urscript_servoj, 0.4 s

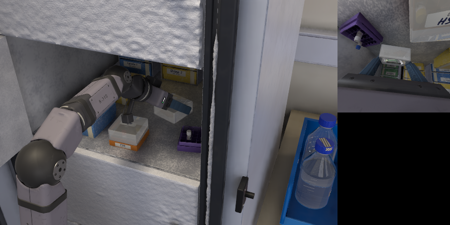R joints 44 3 88 -23 42 30, 409 -435 70, 34 -69 -64, 90 45 -1, 84. Torso joints 812. Camera -507 -70 697, 78 -29 -55, -37 -93 -2
servoj([0.7640, 0.0587, 1.5442, -0.4077, 0.7339, 0.5293])
rq_move(87)
set_torso([0.812])

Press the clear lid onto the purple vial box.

servoj([0.6791, 0.1159, 1.4298, -0.6933, 0.9776, 0.9186])
rq_move(94)
